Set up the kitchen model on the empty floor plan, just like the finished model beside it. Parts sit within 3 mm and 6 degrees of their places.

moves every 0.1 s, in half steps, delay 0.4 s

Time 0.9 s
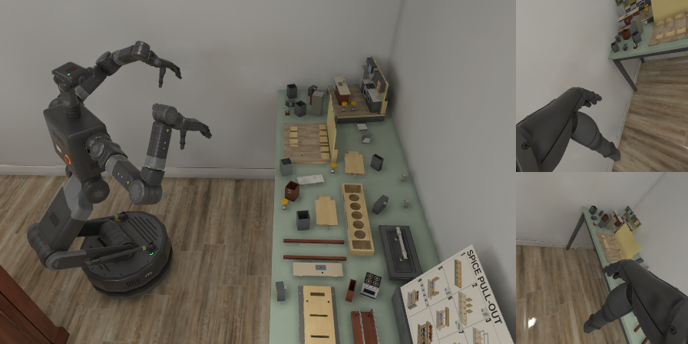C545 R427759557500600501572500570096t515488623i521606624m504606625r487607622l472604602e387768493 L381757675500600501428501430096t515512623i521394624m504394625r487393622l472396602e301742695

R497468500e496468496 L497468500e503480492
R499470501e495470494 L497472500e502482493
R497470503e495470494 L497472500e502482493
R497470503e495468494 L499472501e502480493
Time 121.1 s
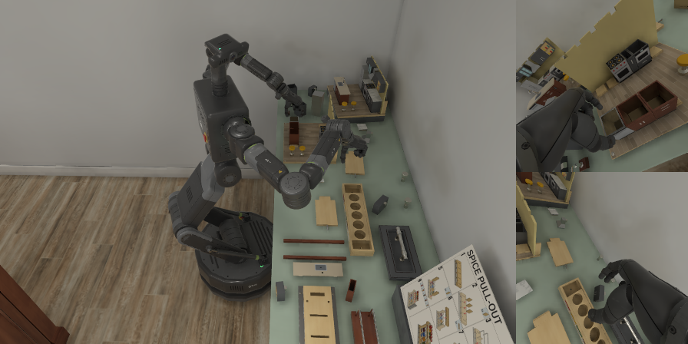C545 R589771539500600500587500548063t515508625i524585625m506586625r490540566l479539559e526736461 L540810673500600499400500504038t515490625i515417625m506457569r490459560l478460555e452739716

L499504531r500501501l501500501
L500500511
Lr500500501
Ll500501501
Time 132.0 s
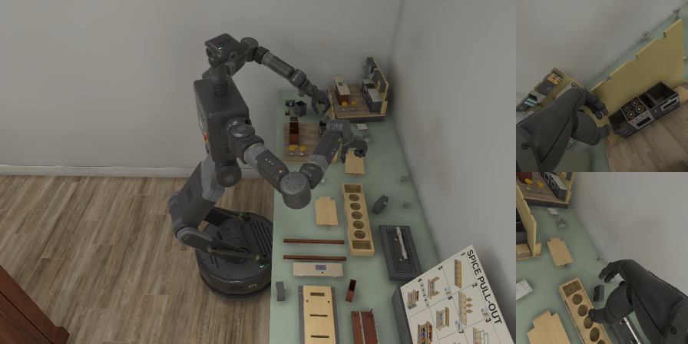C545 R589771539500600500587500548063t515508625i524585625m506586625r490540566l479539559e526736461 L572797661511599498401511510017t515469624i523437625m506437625r490460563l479461557e479733708

L458532587501542501500e460568510
L453534596500544500500
L450540605500548500500
L452544606501548499500
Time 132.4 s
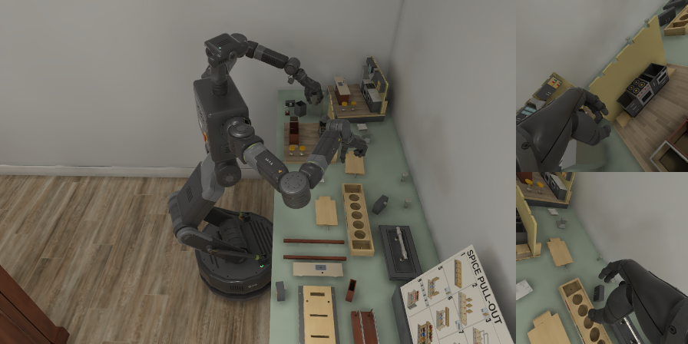C545 R588771539500600500588500548063t515508625i524585625m506586625r490540566l479539559e526736461 L564797679511599496407512535018t515470624i523437625m506437625r490459565l478461559e465733713

L458544592501544499500
L467536570503534500500
L477528549501524501500
L486518529501514501500
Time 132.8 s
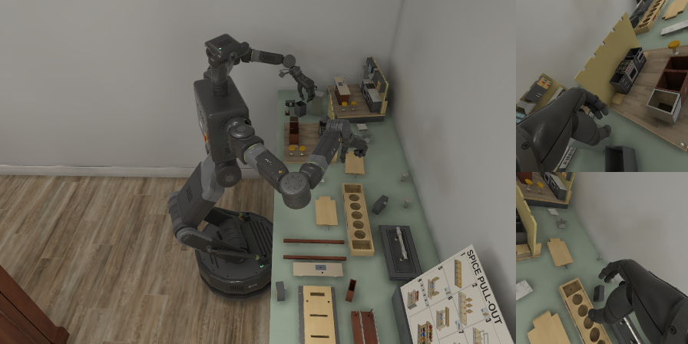C545 R589770539500600500587500548063t515508625i524585625m506586625r490540566l479539559e526736461 L555804698508599493421511560018t515470624i523437625m506437625r490459566l479461559e459744715

L493508513
L496502504501502499500
hold
hold
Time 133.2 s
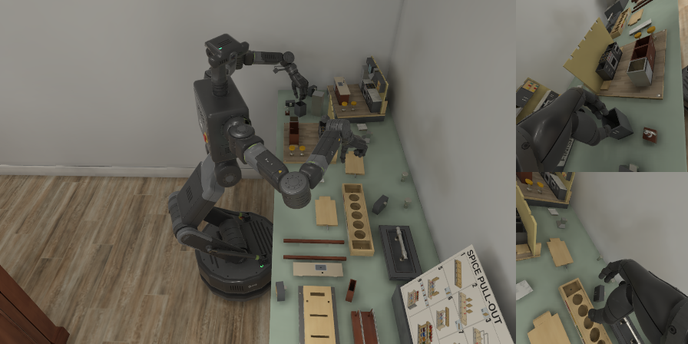C545 R589771539500600500587500548063t515508625i524585625m506586625r490540566l479539559e526736461 L549811712507599492437511577018t515470624i523437625m506437625r490459566l479461559e463749713

hold
L500514500501502501500
L500530500501506501500t500498500i500502500m500502500
L500538497t500496500i500505500m500504500
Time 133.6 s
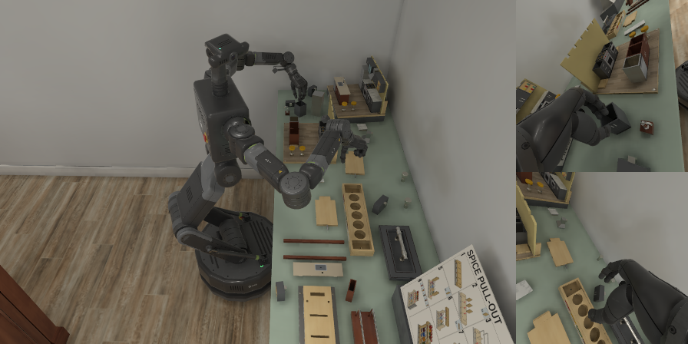C545 R589771539500600500587500548063t515508625i524585625m506586625r490540566l479539559e526736461 L547813715507599491440511580018t515470624i523437625m506437625r490459566l479461559e464750713

L500534497500506500500m500504500e517510492
L499520499t500497500i500505500m501505500
L500506500t500497500i500505500m501505500
Lt500497500i500505500m500505500
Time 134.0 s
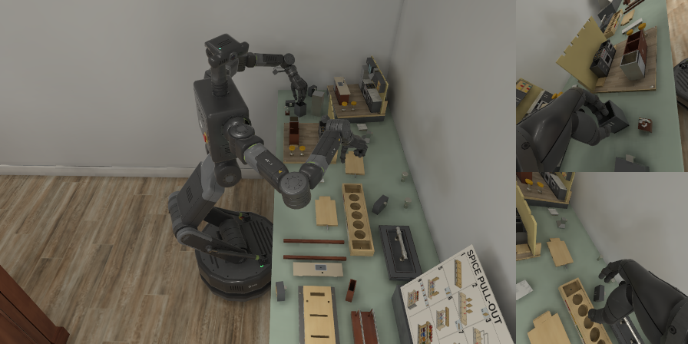C545 R589771539500600500587500548063t515508625i524585625m506586625r490540566l479539559e526736461 L548817715506599492442510581016t515469624i523438625m506438625r490459566l479461559e465752712

Lt500497500i500505500m500505500
Lt500497500i500505500m500505500
Lt500496501
Lt501497499i499502499m499501499
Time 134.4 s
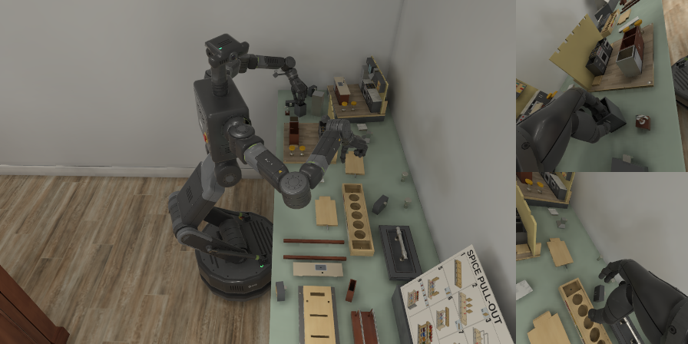C545 R589771539500600500587500548063t515508625i524585625m506586625r490540566l479539559e526736461 L548821715506599492444510582005t515465624i524444626m507444625r490459566l479461559e468753711

Lt501490496i499504497m499503497r500500498l500500498
Lt502484493i498507496m499506496r500500497l501500497
L499484496m500507496
L500462486500498500500i498508498r500500497l501499497
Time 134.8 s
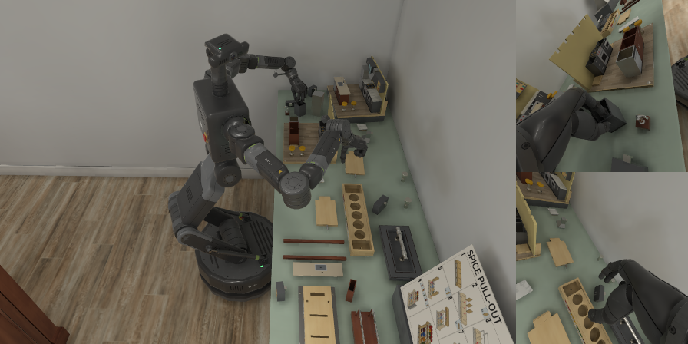C545 R589771539500600500587500548063t515508625i524585625m506586625r490540566l479539559e526736461 L548821715506599492444510582000t515463625i524448626m507448626r490459566l479461559e468753711

L505440459500490500500i498508497r500500497
L512432423501480501500l500500498
L516432392501472501500r500500497l500500498
L518432376501470499500e467462512
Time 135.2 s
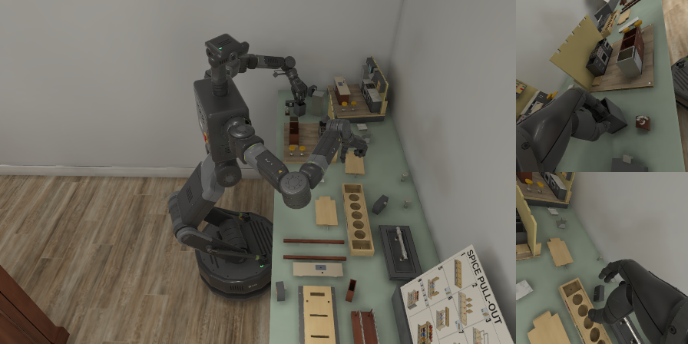C545 R589771539500600500587500548063t515508625i524585625m506586625r490540566l479539559e526736461 L548820715506599492444510582000t515461624i524448625m506448625r490459563l479461557e467753711

L519438372500470500500r500499497l500499498e484460507
L519448369500468500500e507462502
L521460365500466503500
L521470365499466501500r499499499l500499499
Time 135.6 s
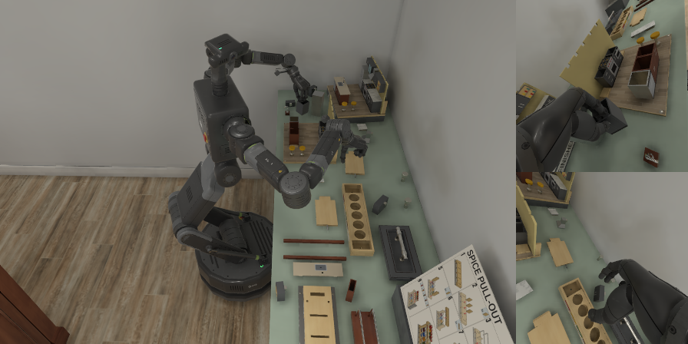C545 R588771539500600500587500548063t515508625i524585625m506586625r490540566l479539559e526736461 L550807699506600494432509573000t515461624i524449625m507448625r490460559l479460554e460747714

L521478362499466501500
L521486365499466501500
L522490366500464500500
L522494366500464500500
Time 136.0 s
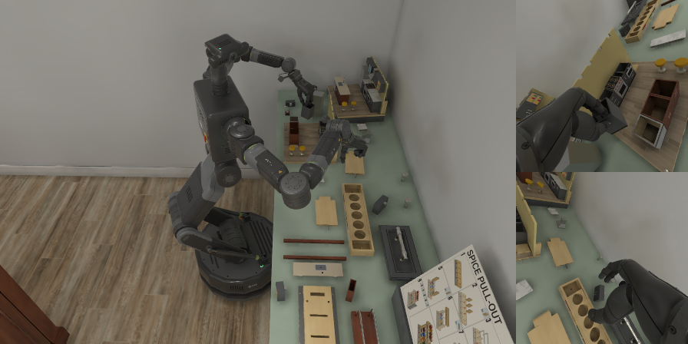C545 R588771539500600500588500548063t515508625i524585625m506586625r490540566l479539559e526736461 L555798674506600496418507557000t515461624i524449625m507448625r490459557l478459552e459739715

L522498366500464500500e615504441
L522500363499464501500e622510423
L521508365500464503500e624516404
L519520372499466501500e612526397
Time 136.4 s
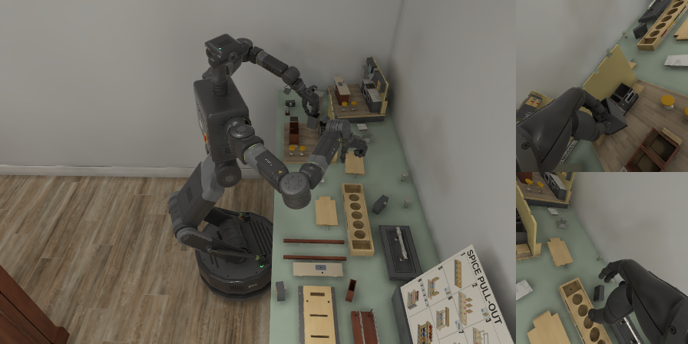C545 R589771539500600500587500548063t515508625i524585625m506586625r490540566l479539559e526736461 L559795647506600498407507537000t515461624i524449625m507448625r490458556l478459551e474736711

L517542404500474500500
L516566450
L514574489500494500500
L514560509
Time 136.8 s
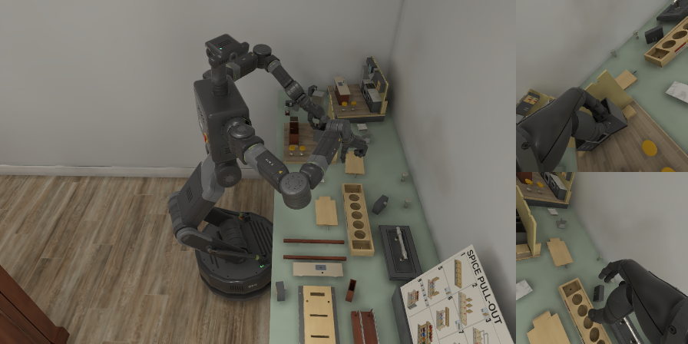C545 R589771539500600500588500548063t515508625i524585625m506586625r490540566l479539559e526736461 L564797620505600500401505514000t515461624i524449625m507448625r490458556l478459551e497738696

L511534509
L507516504
L501506501
hold
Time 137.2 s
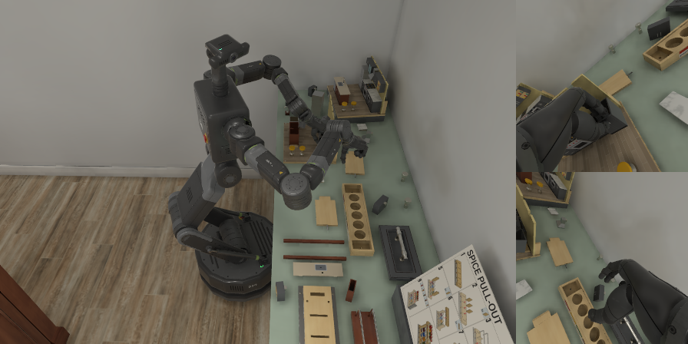C545 R589771539500600500587500548063t515508625i524585625m506586625r490540566l479539559e526736462 L567809610505600500400505505000t515461624i524449625m507448625r490458556l478459551e508747684

hold
hold
hold
L499498501
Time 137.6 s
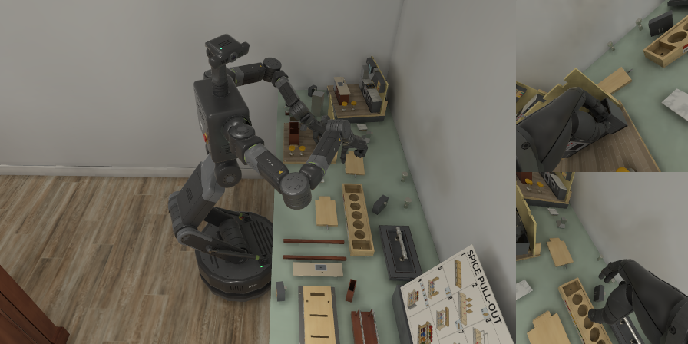C545 R589771539500600500587500548063t515508625i524585625m506586625r490540566l479539559e526736461 L569813611505600500400505505000t515461624i524449625m507448625r490458556l478459551e508750683

L500500503500500497500
L503504506500498494500
L504508510500496492500
L505508514500496489500
L504510513500496489500e496508504
L504512510500496492500
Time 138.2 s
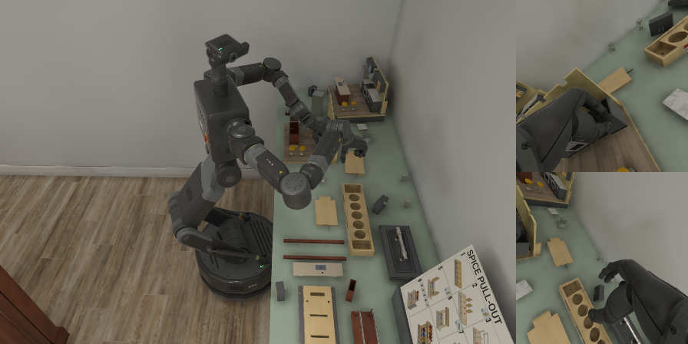C545 R589771539500600500587500548063t515508625i524585625m506586625r490540566l479539559e526736461 L569813611505600500400505505000t515461624i524449625m507448625r490458556l478459551e508750683

L503516506500498494500
L501518504
L499516501
L499508501
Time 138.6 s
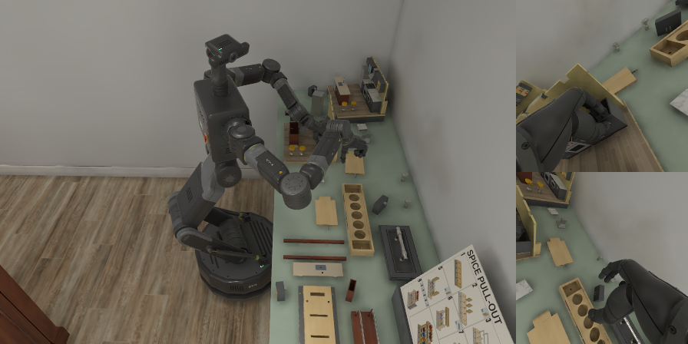C545 R589771539500600500587500548063t515508625i524585625m506586625r490540566l479539559e526736461 L570815613512599501401512502000t515461624i524449625m507448625r490458556l478459551e507752684

hold
hold
L499500501t501492497i499504498m499504498
L499498501t500499500i500501500m500501500
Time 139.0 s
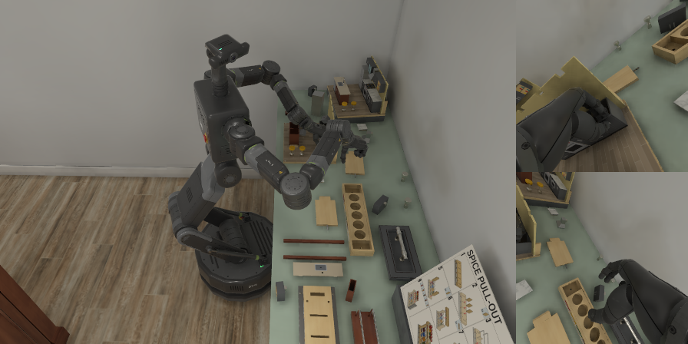C545 R589771539500600500587500548063t515508625i524585625m506586625r490540566l479539559e526736461 L571818614514599501401514502000t515461624i524449625m507448625r490458556l478459551e506755684

Lt500501500i500499500m500499500
Lt500501500i500498500m500498500
L499496501t500502500i500498500m500498500
L499490501t500502500i500497500m500497500
L499468501t500505500i500493500m500493500r500500502l500501502
L497442500r500501504l500501503
L497410500t500502500i500495500l501503504e505446506
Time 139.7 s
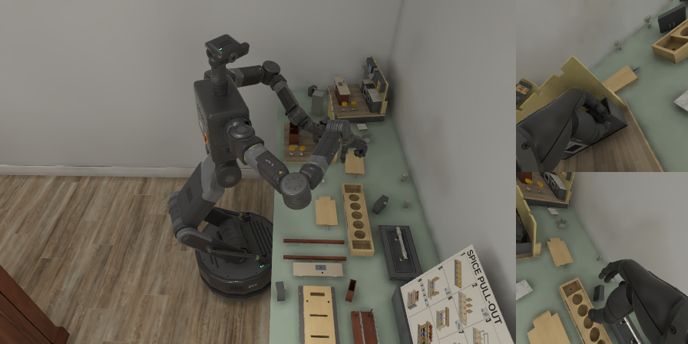C545 R589771539500600500587500548063t515508625i524585625m506586625r490540566l479539559e526736461 L571819614514599501401514502002t515463624i524447625m507446625r490458556l478459551e506755684

L495388494499498501500r500501506l501501505e508430503
L485384470497496503500e520428484
L473402443497494506500m499500500r500500504l500499503e532444461
L468428426498494507500l500500502
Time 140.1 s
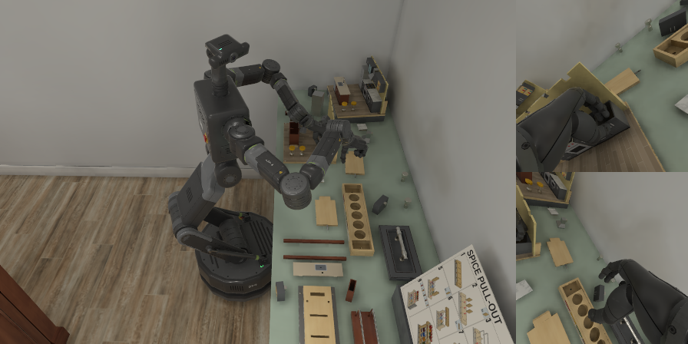C545 R589771539500600500587500548063t515508625i524585625m506586625r490540566l479539559e526736461 L571814614514599501401514502012t515468624i524441625m507440625r490459558l478459553e507752684

L468452426498492507500r500500502
L473470437497494506500
L481480457497496503500
L489488480
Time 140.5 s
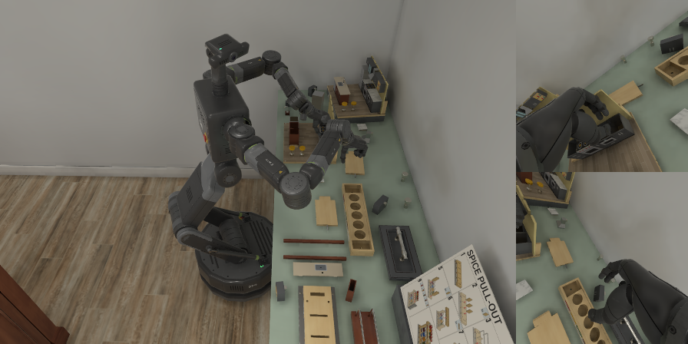C545 R589771539500600500587500548063t515508625i524585625m506586625r490540566l479539559e526736461 L569793608513599500401513499014t515468624i524439625m507439625r490460564l478460558e510739682

L495494494
L497498503500498500500
hold
hold
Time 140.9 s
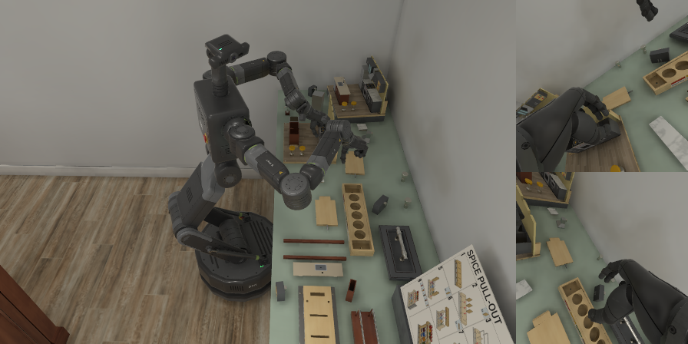C545 R589771539500600500588500548063t515508625i524585625m506586625r490540566l479539559e526736462 L564786595509600499401509495014t515468624i524439625m506439625r490460566l478461559e516736673

Lt500502501i500496501m500499501
L497498500t500517503i501478501m501488502r500501505l501501501
Lt500542499i500454495m500464500r499491529l501501516
Lt500557487i500443484m499446490r496455547l497479541
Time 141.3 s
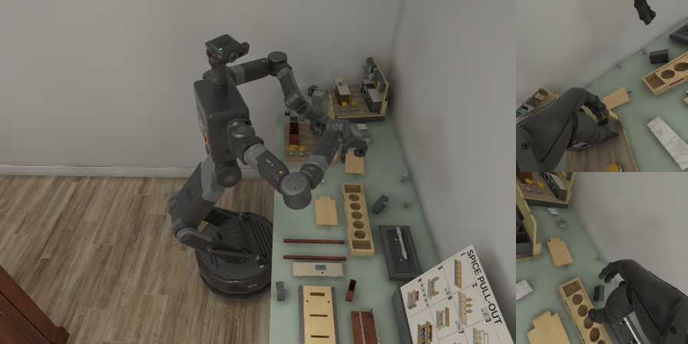C545 R589771539500600500587500548063t515508625i524585625m506586625r490540566l479539559e526736462 L564785595509600499401508494014t515468624i524439625m506439625r490460566l478461559e516736672

Lt500547482i497460484m497448482r496422534l490439539
Lt499528483i497477486r499423507l490417506
Lt500512490m499485490r501459493l494440485
Lr501483492l499473481
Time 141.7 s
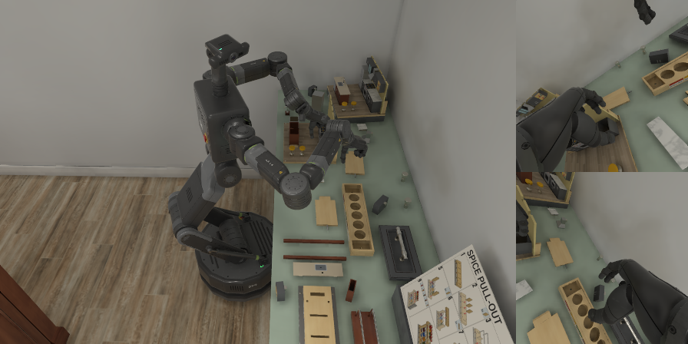C545 R589771539500600500587500548063t515508625i524585625m506586625r490540566l479539559e526736462 L563785594509600499401508494052t514487627i525415626m507423627r489460577l479463564e517736671

Lr500492496l500492491
L495500491499500501500t501496504i500504504m500504504r500501503l502502502
L487506471497498503500r500504504
L480526453498496504500t500496504i500504504m500505504r500506505
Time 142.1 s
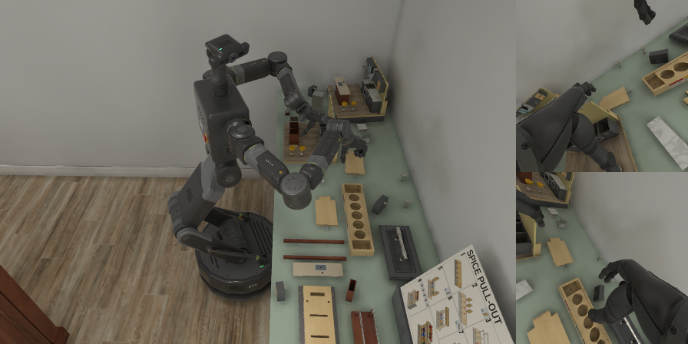C545 R589771539500600500587500548063t515508625i524585625m506586625r490540566l479539559e526736462 L563785594509600499401508494096t514536607i521371608m504371609r488376608l469381590e517736671

L476556443498494504500t500496504i500504504m500505504
L476584446498494504500t500496503m500503503l500499499e519550444
L476600448496494504500t500499500i500502501m500501500e514558442
L479604454496494504500t500495502i500505502m500502500e507566446
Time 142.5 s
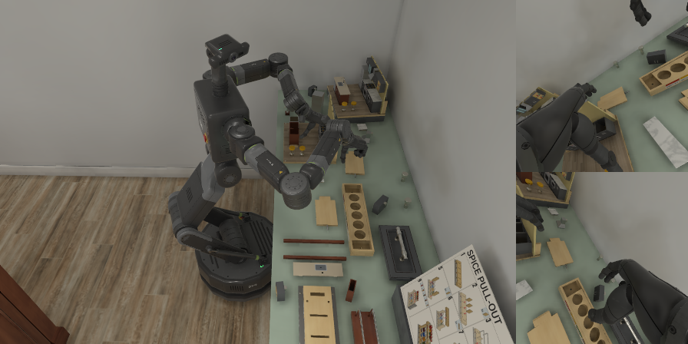C545 R589771539500600500587500548063t515508625i524585625m506586625r490540566l479539559e526736462 L562786591507600498400507493096t515533610i521374611m504374612r488375610l471382591e517737670

L479602454497494503500t500500499i500501500m500501500e496596449
L481594457497496503500t500497502i500503501m500502501e483614453
L483582464497496503500t500493504i500504502m500503502e473614462
L489562477t500490506i500506503m500503502e470594471
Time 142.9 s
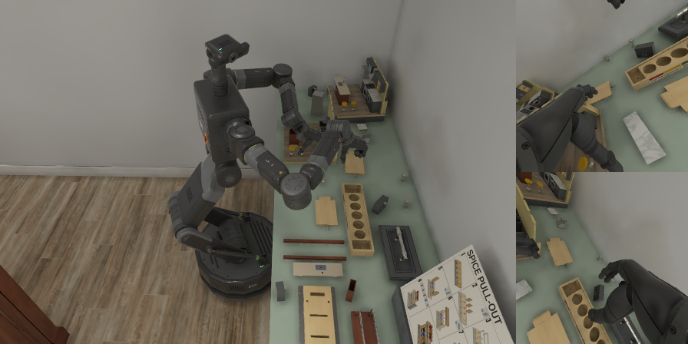C545 R589771539500600500588500548063t515508625i524585625m506586625r490540566l479539559e526736462 L558803580504600497401504489096t515530613i521378614m504377614r488377611l471382591e521745659

L492546488t500492504e471572481
L496530496t500507496i500494497m500497499e476550489
L499514501e483532494
L499502501e490518495
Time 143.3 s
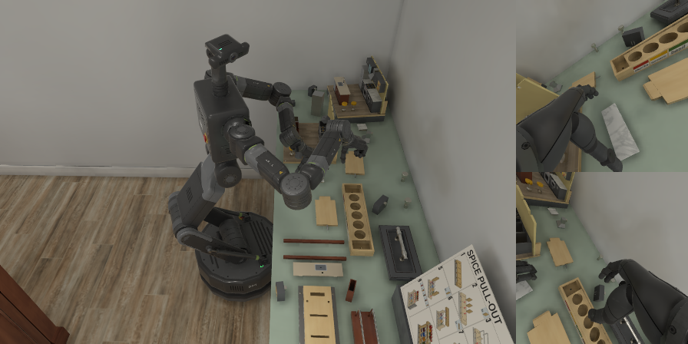C545 R589771539500600500587500548063t515508625i524585625m506586625r490540566l479539559e526736462 L555822572502600495401501485096t515523616i521383616m504380616r488377611l471382591e519766650

hold
hold
L499498501
hold
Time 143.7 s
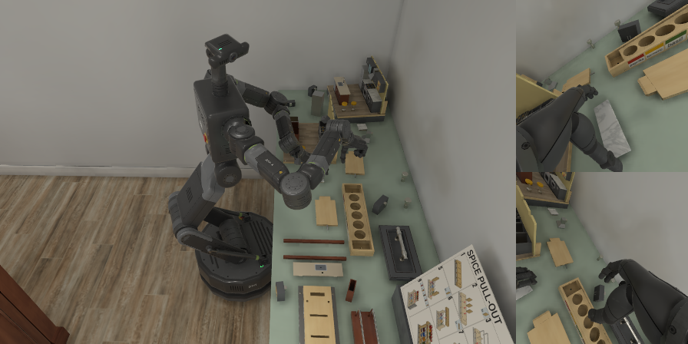C545 R589771539500600500587500548063t515508625i524585625m506586625r490540566l479539559e526736462 L554827570502600495401501485096t515527614i521379614m504378615r488377611l471382591e514777648

L499502501
L500516503e489522494
L501534504500498500500t500497502i500502502m500502502r500504502l501503503e476540492
L500542506t500493505i500508506m500508506r500509506l501508507e471550492
L500538506t500488507i500512508m500512508r500512508l500512509e471544492
L498524504500500500500i500513508m500512507r500511507l500509507e480530494
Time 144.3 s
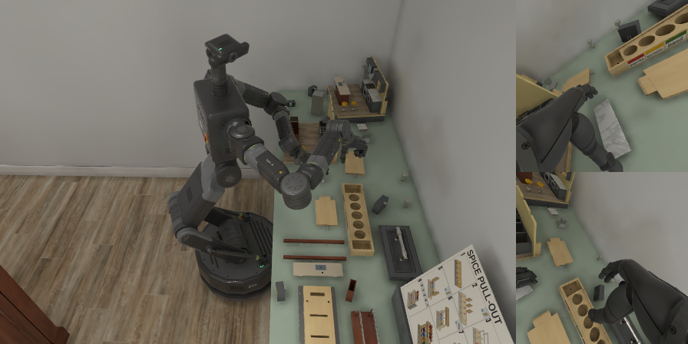C545 R589771539500600500587500548063t515508625i524585625m506586625r490540566l479539559e526736462 L554828570502600495401501485096t515528614i521378614m504378615r488377611l471382591e513778648

Lt500496502i500504502m500503501r500505503l500504503
Lt500499499i500503500m500500498r500502500
Lt500495501i500505501m500500499r500502500
Lt500490503i499507501m500502500r500501500
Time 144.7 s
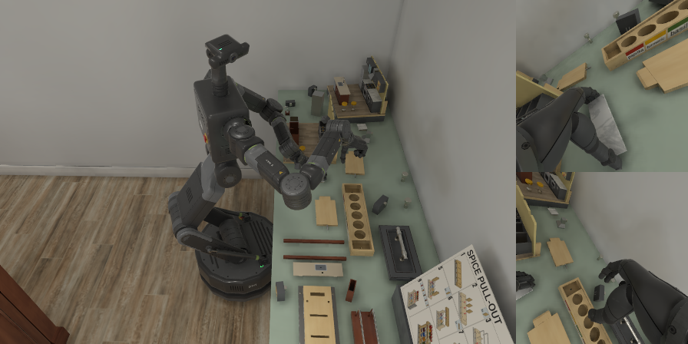C545 R589771539500600500588500548063t515508625i524585625m506586625r490540566l479539559e526736462 L555835571502600495401501485096t515522618i521386620m504386622r488386618l472392600e508786647

Lr501500500
L499500501t499488504i500509504m500506503r500501500l500503502
Lt498490503
Li500511504m500507502
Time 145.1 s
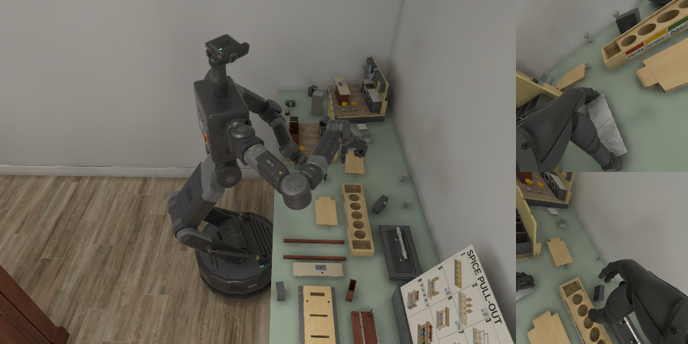C545 R589771539500600500587500548063t515508625i524585625m506586625r490540566l479539559e526736462 L555836571502600495401501485096t516522617i521387620m504387621r487388619l472394601e507788647

Li500511504
hold
L499496501
L499484501
L501468507500496500500
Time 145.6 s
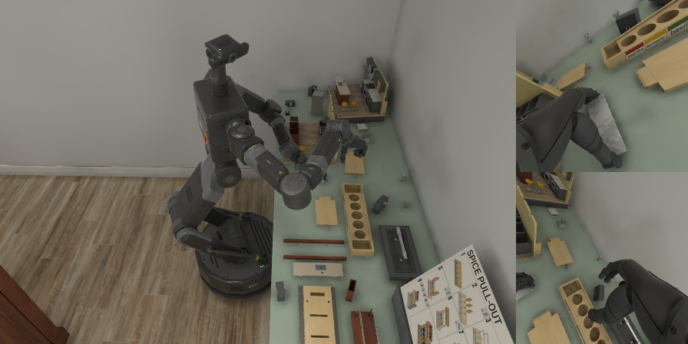C545 R588771539500600500587500548063t515508625i524585625m506586625r490540566l479539559e526736462 L554835571502600495401501485096t516520619i521387620m504387622r487387618l472397603e507788647

L507448516500488500500
L512430530500478500500e517474503
L516416543500466500500e534446509
L520406556500458500500e548420515
L522402559500454500500e552402517
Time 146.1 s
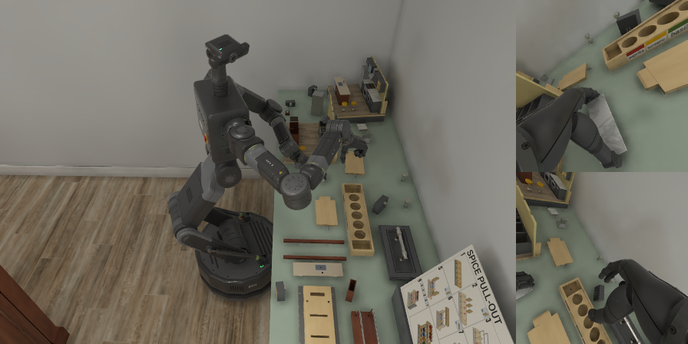C545 R589771539500600500587500548063t515508625i524585625m506586625r490540566l479539559e526736462 L554834571502600495401501484096t516519619i521386620m504387622r487386618l472397603e507787647

L524400560500454500500e546394517
L522400559501454501500e539388512
L522400561501454501500t497491502m501506501r501502501e532384514
L521402560501454501500e524384513
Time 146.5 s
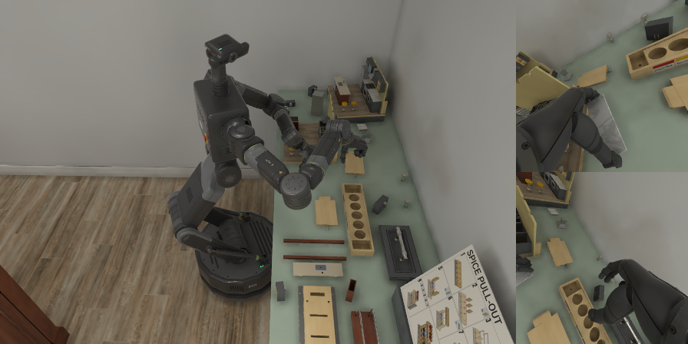C545 R589771539500600500588500548063t515508625i524585625m506586625r490540566l479539559e526736462 L558818579503600495407501464096t516519619i521386620m504387622r487386618l472397603e513778649

L524416566500448500500e515390510
L526440574500440500500e508404506
L532468583500436500500e503420506
L532488586501434501500e498432504
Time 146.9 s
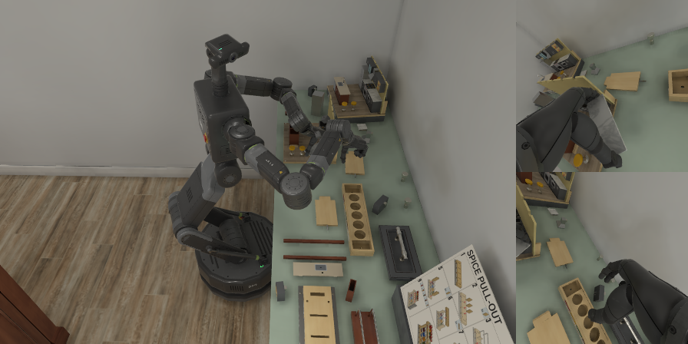C545 R589771539500600500587500548063t515508625i524585625m506586625r490540566l479539559e526736462 L562801589504600496420501440096t516519619i521386620m504387622r487386618l472397603e521756653

L532498583501436501500e497446500
L529504580501438499500e500458492
L524518560501454499500e502474487
L515538533500476500500e502498490
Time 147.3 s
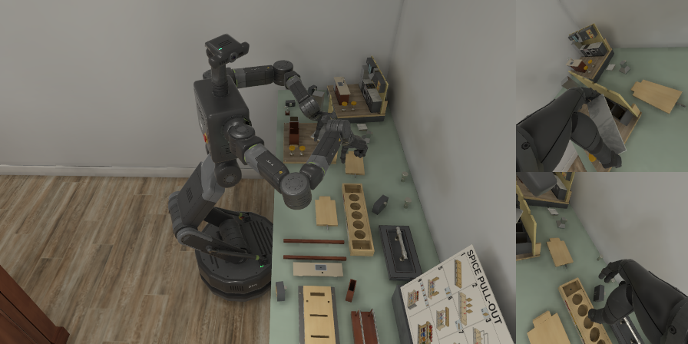C545 R589771539500600500587500548063t515508625i524585625m506586625r490540566l479539559e526736462 L568787604505600498453501412096t515519619i522386620m505386622r488386618l472397603e523737655

L508548512500492500500t499491502r500504501e506530489
L504542504e503542497
L503528503
L501512501
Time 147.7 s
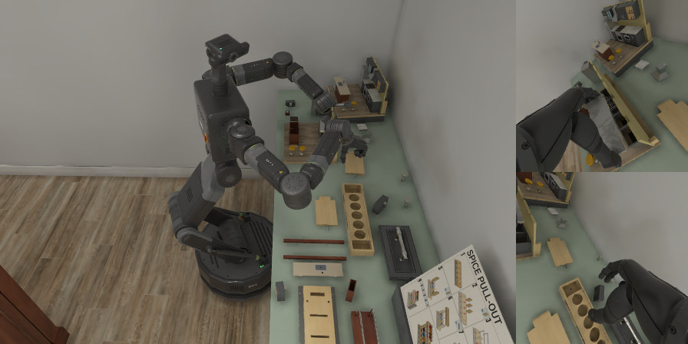C545 R589771539500600500588500548063t515508625i524585625m506586625r490540566l479539559e526736462 L574788620505600501492501400096t515519619i522386620m505386622r488386618l472397603e522728655

hold
hold
L499498501
hold
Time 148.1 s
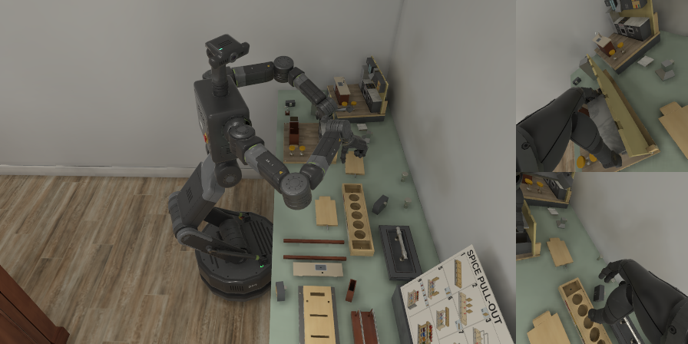C545 R589771539500600500588500548063t515508625i524585625m506586625r490540566l479539559e526736461 L576796621505600501495501400096t516519619i522386620m505386622r488386618l472397603e523734654

hold
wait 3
L496496501
hold
hold
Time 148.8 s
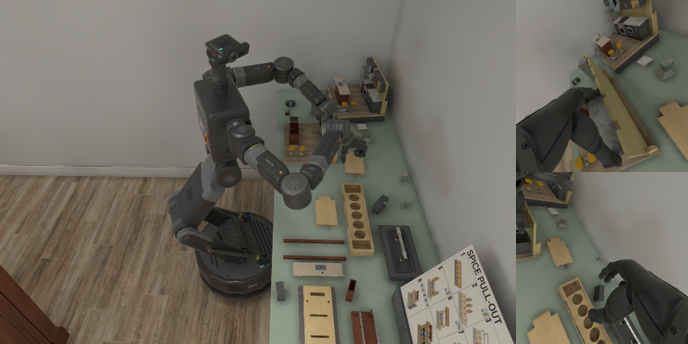C545 R589771539500600500587500548063t515508625i524585625m506586625r490540566l479539559e526736462 L576797621505600501495501400096t516519619i522386620m505386622r488386618l472397603e523735654

hold
L499522501506500500500e502530490
L501548501510502502500e503562480
L501564501511502500500t497492502r500503501e504572475
L504562504510500499500e501558477
L504550504507500499500e499546479
L501538504e498540486
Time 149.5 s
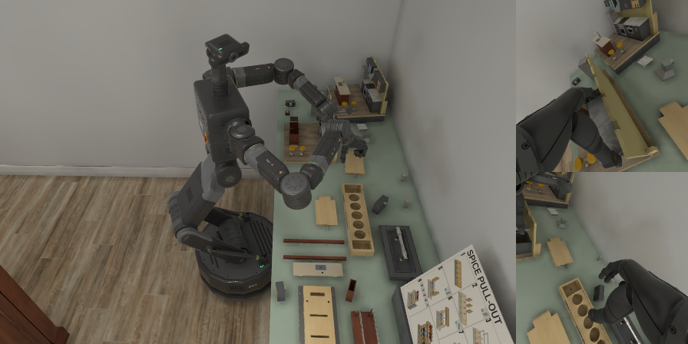C545 R589771539500600500587500548063t515508625i524585625m506586625r490540566l479539559e526736462 L576800621505600503495503400096t516519619i522386620m505386622r488386618l472397603e523736654

L498526504e496532493
L497522503t502494502i500508503m500505501r500502501e497520497
Lt499498501i500503501m500502500r500501500
L499502501t499500500i500499500m500499500r500499500
